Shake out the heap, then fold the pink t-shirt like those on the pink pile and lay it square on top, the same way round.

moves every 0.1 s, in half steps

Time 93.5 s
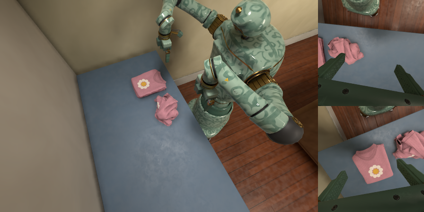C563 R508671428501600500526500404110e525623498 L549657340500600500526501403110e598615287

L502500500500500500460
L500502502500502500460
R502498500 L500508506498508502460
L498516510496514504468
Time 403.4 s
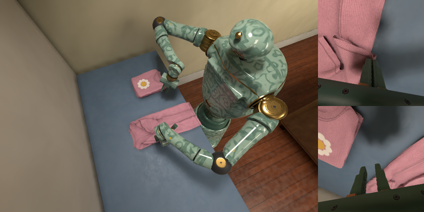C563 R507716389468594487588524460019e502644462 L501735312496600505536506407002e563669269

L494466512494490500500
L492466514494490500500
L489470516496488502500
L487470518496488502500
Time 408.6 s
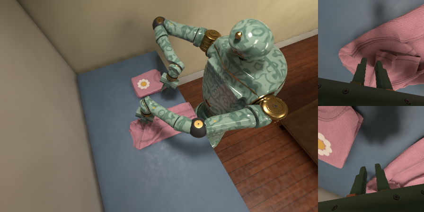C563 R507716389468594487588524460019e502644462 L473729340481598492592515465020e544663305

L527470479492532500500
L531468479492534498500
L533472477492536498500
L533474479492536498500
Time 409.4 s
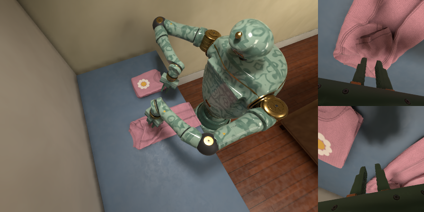C563 R507716389468594487588524460019e502644462 L486719331477597490564507424020e550657285

L541494483490536498500
L541492483490534498500
L541492483488534498500
L543494485488534498500
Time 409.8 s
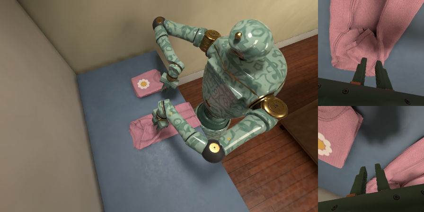C563 R507716389468594487588524460019e502644462 L495718328475596489543500410020e554654278

L545494485488534496500
L545494485488534496500
L546494488490536498500
L546494490490536498500
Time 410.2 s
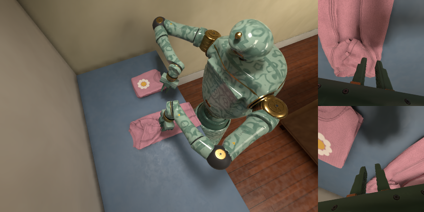C563 R507716389468594487588524460019e502644462 L504717325474596488518492402020e558653271

L546496488488534498500
L548496490488534498500
L550496490490534498500
L550496492490534498500
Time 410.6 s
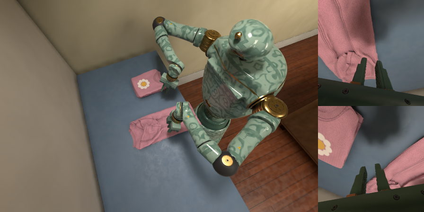C563 R507716389468594487588524460019e502644462 L514716322471595487493484401020e563652266

L552498492488534498500
L552498494488534496500
L550498494490532496500
L544498495490528498500
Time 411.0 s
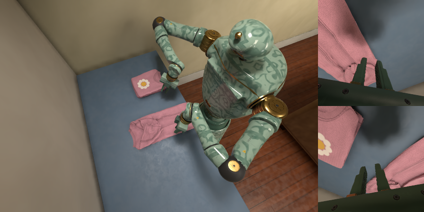C563 R507716389468594487588524460019e502644462 L524716321470594487469477408020e567652261

L536498497492522500500
L526498499494516498500
L514500498498508498500
hold
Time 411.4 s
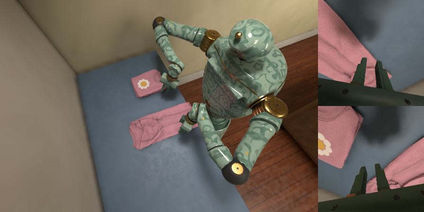C563 R507716389468594487588524460019e502644462 L530716320469594487458474413020e569651259

hold
hold
B497500500
B487500500
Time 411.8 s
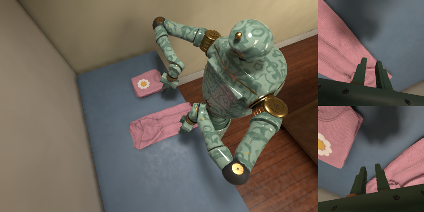C563 R507716389468594487588524460019e502644462 L530716320469594487458474413020e570651259

B474499500
B460498500
B449498500
B441498500
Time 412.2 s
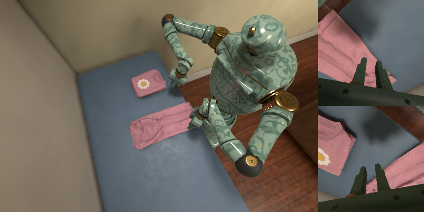C563 R524716397468594487588524460019e516644468 L547716328469594487458474413020e584651266

B437498500
B436498501
B438498500
B444498500
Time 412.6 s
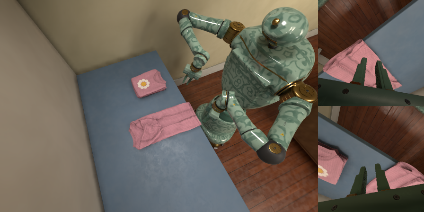C563 R548716407468594487588524460019e539644479 L571716339469594487458474413020e607651276

B454498500
B466498500
B480499500
hold
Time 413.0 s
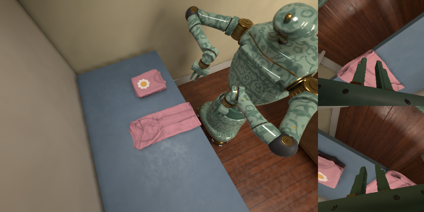C563 R559715413468594487588525460019e553644485 L582715344468594487458474413020e621651283

hold
hold
hold
hold
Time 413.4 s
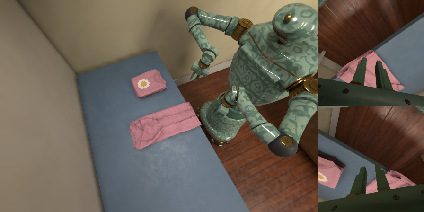C563 R559716412468594487588524460019e553644485 L582716344469594487458474413020e621651283

hold
hold
R500502494502496504533 L500502500498504502532
R500504488502492506500 L498504502494506504500
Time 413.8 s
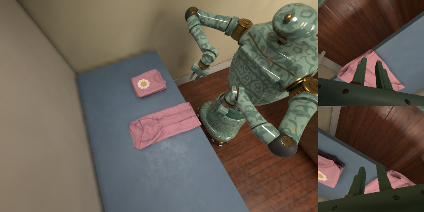C563 R558716411467594487589526462040e553644485 L581716344468594486457473414034e621652283

R501510480504488510500 L494510502490510506500
R499514476506484514500 L492512502486514508500
R501516470507482518500 L492514502484518507500
R499516466507480520500 L492516502484518507500
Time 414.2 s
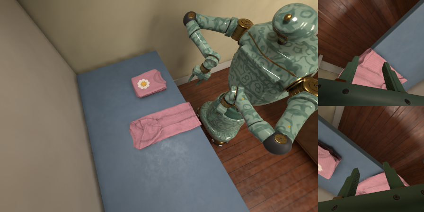C563 R558719406459590487589537473052e550646476 L579719344462590481450462422052e618653285

R499516464507478520500 L490516502484518509500
R499516464507478518500 L490516504482520509500
R501516464507478518500 L490516504482520509500
R501518466507478520500 L490516504482520509500
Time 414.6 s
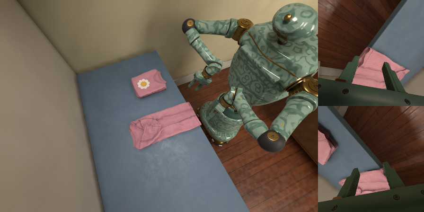C563 R558723398449585484586550490052e547649464 L577723345453585476443449435052e615656289

R499516464507478520500 L492516504482520509500
R499516464507480520500 L490516504482520511500
R499516464507480520500 L490516504484518509500
R501516464507478520500 L490516504484518509500
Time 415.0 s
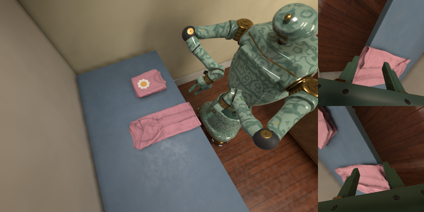C563 R558727391440577480578562505052e547653453 L575726345444578472439438451052e613660291

R501516464507478520500 L490516506484520509500
R501516464507478518500 L492516504482520509500
R501516466507480518500 L492514504484518509500
R501512470505482516500 L492512504486516508500
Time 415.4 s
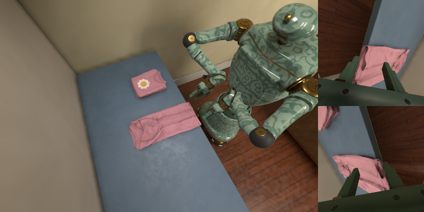C563 R558730383433570475567571520052e548657443 L573729346435570472438429467052e611663294

R501510478506486512500 L494510504488512506500
R501506484504490508500 L498506502492508506500
R500504490502494506500 L498502502496504504500
hold
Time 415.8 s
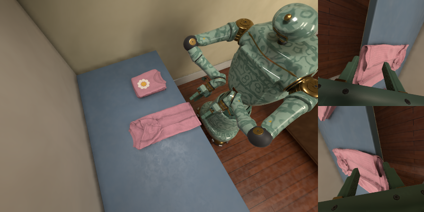C563 R558731380431567472561575526052e549659439 L572731346431567471438426474052e611665295

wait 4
L502498500
hold
hold
hold
R498502498500500500522 L500504494500502500522
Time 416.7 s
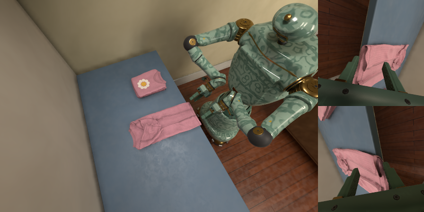C563 R558731380431567472562575526052e549659439 L572731346431567472438426474052e611665295

R494506496 L498510490
R490512492e500498494 L492514486
R486514490 L490516486
R484516491500500498500 L486518486
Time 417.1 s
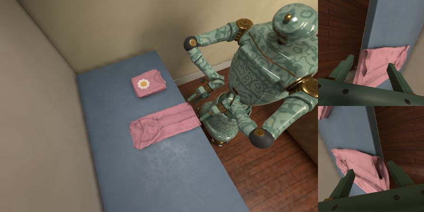C563 R555734379431567472562574526074e549659438 L570734343431567472438426475074e612665294

R484516491 L484518489
R482518493 L482518491
R482518493 L482518493
R482516493 L484516493
